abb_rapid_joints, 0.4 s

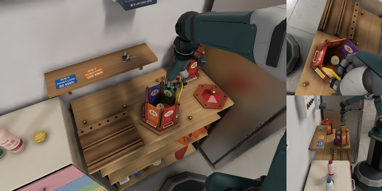R joints 61 12 103 64 -72, 244 -381 249, -59 -12 -80, 79 15 -60, 0, tips 20 61 115, 23 71 98, 5 73 103. Torso joints 576. Base. Camera 317 54 730, 13 -58 -80, -98 -20 -1
MoveAbsJ [60.5,12.4,103.1,64.1,-71.6], vmax, fine, tool0;
g_MoveTo 0.0;
Set_thumb [20.0,60.8,114.6];
Set_index [23.2,70.7,97.6];
Set_middle [4.7,73.3,103.2];
Set_torso [576.2];
Set_base [0.0,0.0,0.0];

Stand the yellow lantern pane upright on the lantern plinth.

MoveAbsJ [60.4,17.3,108.6,53.7,-71.5], vmax, fine, tool0;
Set_thumb [22.1,70.1,107.8];
Set_index [23.0,69.0,98.1];
Set_middle [4.7,71.9,103.6];
Set_base [0.1,0.0,0.0];
